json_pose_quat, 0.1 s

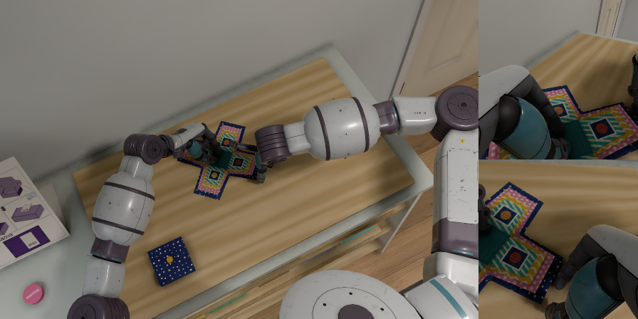R 677 -71 39, -21 31 -93, 70 -62 -36, 11, tips 21 35 154, 23 79 155, 9 54 93. L 802 33 38, -37 -37 -85, -72 70 1, 3, tips 21 -41 153, 24 -75 155, 9 -54 93. Base. Camera 124 154 1342, 43 -12 -90, -44 -89 -9
{"right": {"position": [0.677, -0.071, 0.039], "rotation": [0.188, -0.899, -0.393, 0.032], "gripper": 0.011, "thumb": [0.021, 0.035, 0.154], "index": [0.023, 0.079, 0.155], "middle": [0.009, 0.054, 0.093]}, "left": {"position": [0.802, 0.033, 0.038], "rotation": [0.251, 0.375, -0.887, 0.101], "gripper": 0.003, "thumb": [0.021, -0.041, 0.153], "index": [0.024, -0.075, 0.155], "middle": [0.009, -0.054, 0.093]}, "base": [0.000, 0.000, 0.000]}

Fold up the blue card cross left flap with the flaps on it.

{"right": {"position": [0.681, -0.067, 0.037], "rotation": [0.189, -0.899, -0.393, 0.033], "gripper": 0.014, "thumb": [0.021, 0.036, 0.153], "index": [0.022, 0.084, 0.155]}, "left": {"position": [0.802, 0.033, 0.030], "rotation": [0.251, 0.374, -0.887, 0.101], "gripper": 0.006, "thumb": [0.018, -0.038, 0.153]}}
